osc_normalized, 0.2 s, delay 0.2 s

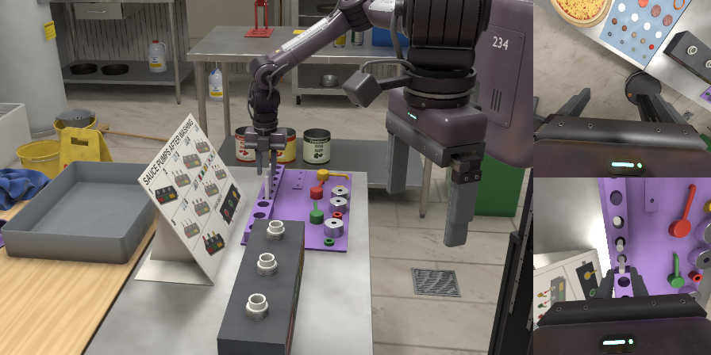R 358 -580 914, 0 0 -100, -90 44 0, 28. L 456 342 1297, 0 0 -100, 0 -100 0, 110. Base. Camera 774 817 1601, -26 -86 -44, -96 29 -2

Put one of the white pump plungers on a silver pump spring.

[0.000, -0.002, -0.055, 0.000, 0.000, 0.000, 0.50, 0.000, 0.000, 0.000, 0.000, 0.000, 0.000, -1.00, 0.000, 0.000, 0.000]
